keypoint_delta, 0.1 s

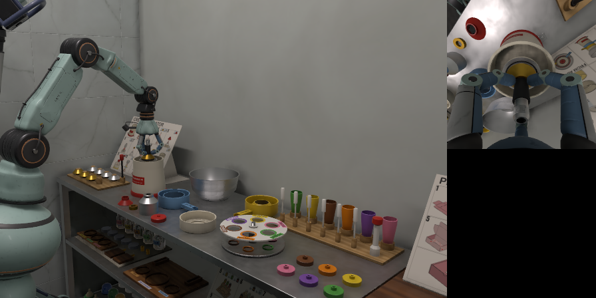R -314 399 1782, 0 100 0, 45 0 90, 22, tips 0 -20 132, 17 9 132, -17 9 132. Base. Camera 567, 0 20 98, 100 -1 0

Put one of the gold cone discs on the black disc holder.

R499500500499499495503499504t500496500i503502500m497502500 B500500500
